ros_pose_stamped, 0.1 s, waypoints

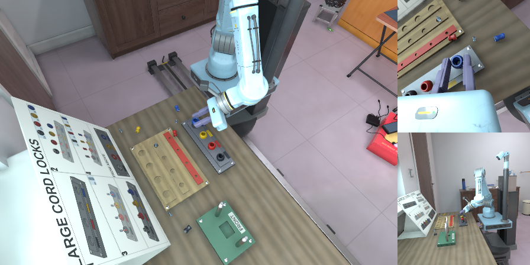R 410 293 54, 77 -33 -55, -41 -91 -1, 24. Base. Camera 682 671 695, -32 -43 -85, -83 55 4
pose: {position: {x: 0.4103, y: 0.2935, z: 0.0545}, orientation: {x: 0.860, y: -0.185, z: 0.467, w: 0.093}}
gripper: {position: 0.0243}
base: {forward: 0.0000, left: 0.0000, turn_left: 0.000}

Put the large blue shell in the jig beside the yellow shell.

pose: {position: {x: 0.4094, y: 0.2935, z: 0.0512}, orientation: {x: 0.860, y: -0.186, z: 0.466, w: 0.094}}
gripper: {position: 0.0147}
base: {forward: 0.0000, left: 0.0004, turn_left: 0.000}
